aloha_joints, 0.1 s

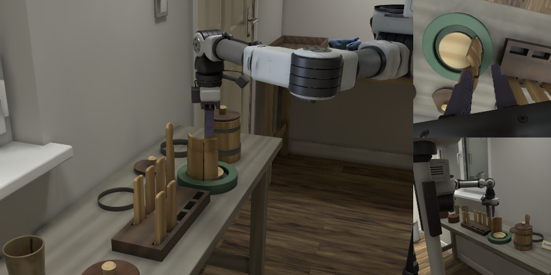R joints -73 92 89 115 -93 -90 -66, 671 120 177, 0 -1 -100, -42 91 -1, 26. Torso joints 644. Base. Camera 229 1261 613, 34 -87 -35, -93 -37 0
[-1.277, 1.607, 1.552, 2.002, -1.616, -1.568, -1.156, 0.23, 0.644, 0.000, 0.000, 0.000]

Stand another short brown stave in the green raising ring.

[-1.332, 1.598, 1.539, 1.968, -1.615, -1.587, -0.813, 0.23, 0.643, 0.000, 0.000, 0.000]
